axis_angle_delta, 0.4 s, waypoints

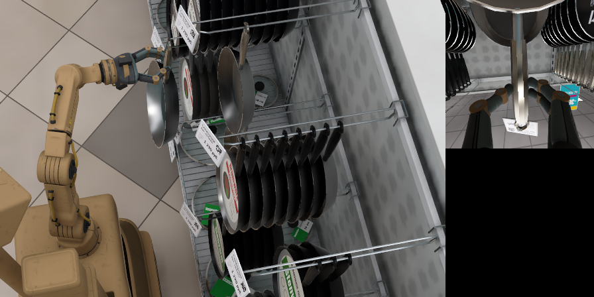R 333 -300 1101, 10 -98 -18, 99 10 2, 18, tips 0 -15 120, 10 17 122, -10 17 122. Camera -519 -236 2524, 39 -10 -92, -19 -98 3

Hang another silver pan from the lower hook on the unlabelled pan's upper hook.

position: 0.0 -1.2 0.4; rotation: -0.93 -0.29 0.24 0.2; gripper: 0.3; thumb: 0.0 2.7 -1.5; index: 0.0 -2.3 -1.1; middle: 0.0 -2.4 -1.0
